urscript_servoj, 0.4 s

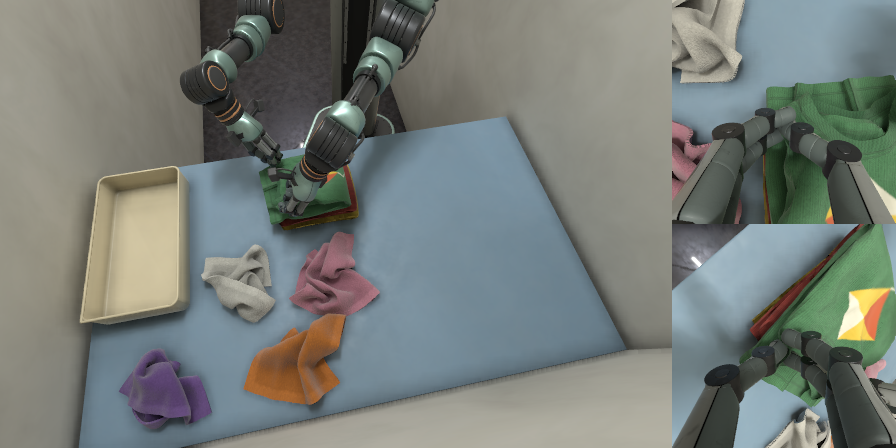R joints 24 -8 81 20 -99 -75, 555 -72 82, 6 47 -88, 12 87 47, 0, tips 0 -6 146, 12 6 148, -12 6 147. L joints 42 -14 51 13 -77 30, 667 9 88, 22 -42 -88, -91 -40 -3, 0, tips 0 3 145, 12 2 144, -12 -6 148. Torso joints 726. Base. Camera 963 215 760, -38 -11 -92, -27 96 0
servoj([0.4107, -0.1439, 1.4222, 0.3518, -1.7262, -1.3065]) # right
rq_move(255) # right
set_thumb([0.000, -0.006, 0.146]) # right
set_index([0.012, 0.006, 0.148]) # right
set_middle([-0.012, 0.006, 0.147]) # right
servoj([0.7322, -0.2414, 0.8933, 0.2287, -1.3472, 0.5248]) # left
rq_move(255) # left
set_thumb([0.000, 0.003, 0.145]) # left
set_index([0.012, 0.002, 0.144]) # left
set_middle([-0.012, -0.006, 0.148]) # left
set_torso([0.726])
set_base([0.000, 0.000, 0.0000])

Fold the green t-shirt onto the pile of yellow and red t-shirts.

servoj([0.4100, -0.1452, 1.4258, 0.3506, -1.7289, -1.3052]) # right
rq_move(254) # right
set_thumb([0.000, 0.026, 0.125]) # right
set_index([0.012, -0.020, 0.133]) # right
set_middle([-0.012, -0.019, 0.133]) # right
servoj([0.7405, -0.2542, 0.8566, 0.2084, -1.2933, 0.5567]) # left
set_thumb([0.000, -0.025, 0.126]) # left
set_index([0.012, 0.020, 0.133]) # left
set_middle([-0.012, 0.020, 0.133]) # left
set_base([0.000, 0.000, -0.0005])
